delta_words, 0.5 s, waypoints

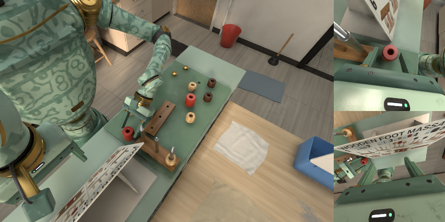R -191 361 80, 0 100 0, -58 0 -82, 80. L -119 606 305, -39 74 -55, -82 -1 57, 59. Base. Camera 1552, 4 84 55, 100 -4 0

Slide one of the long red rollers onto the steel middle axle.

R right 0 tipaway 0 L left 6 down 14 near 8 tipaway 0 B500500500
